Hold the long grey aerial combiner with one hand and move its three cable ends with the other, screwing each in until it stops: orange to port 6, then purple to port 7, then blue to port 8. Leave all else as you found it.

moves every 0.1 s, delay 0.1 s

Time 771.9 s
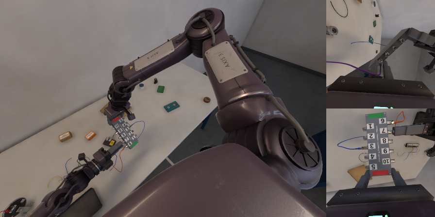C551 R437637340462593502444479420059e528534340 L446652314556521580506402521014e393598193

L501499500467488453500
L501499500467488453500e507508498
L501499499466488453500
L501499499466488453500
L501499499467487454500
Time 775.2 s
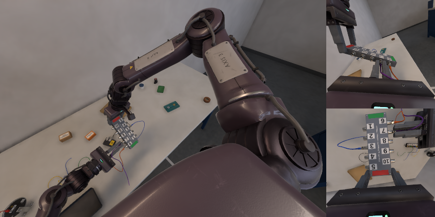C551 R437637340462593502444479420059e528534340 L446652314556521580566547441007e420619186

hold
hold
L501500499509503513500
L501500499522508532500
L501499499531512544500
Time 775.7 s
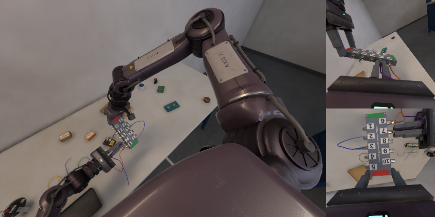C551 R437637340462593503444479420059e528534340 L446652314556521580556562445007e420618186

L501499499533513547500
L501499499533512547500
L501499499533512546500e480488504
L501499499533513547500
L501499499533513547500
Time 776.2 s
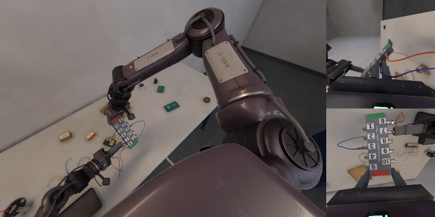C551 R437637340463593503444480420059e528534340 L446652314556521580471595495007e410613186

L501499499534513547500
L501499500534513547500
L501498500533512547500
L502498499533512547500
L501499499534512547500
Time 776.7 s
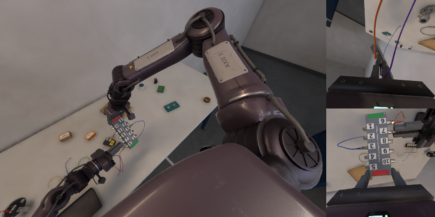C551 R437637340463593502444479420059e528534340 L446652314556521580417523552007e402607187

L501499499534513547500
L501499499533513547500e488488510
L502499500533512547500
L502499500534512547500
L502499499534513547500
